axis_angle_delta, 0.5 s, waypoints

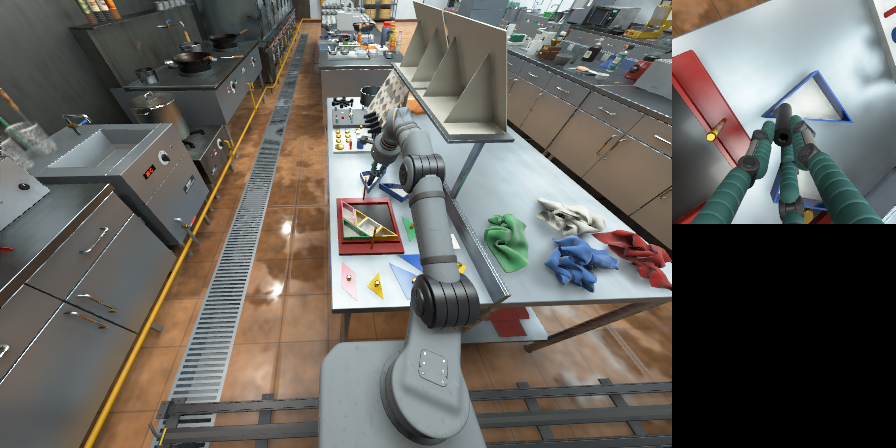R 813 -22 935, 39 8 -92, 88 24 40, 22. Base. Camera 18 166 1511, 66 -2 -75, -3 -100 0

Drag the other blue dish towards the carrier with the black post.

position: -1.5 0.3 0.1; rotation: 0.14 0.99 0.06 3.4; gripper: 1.2
base: 0.0 0.0 0.0
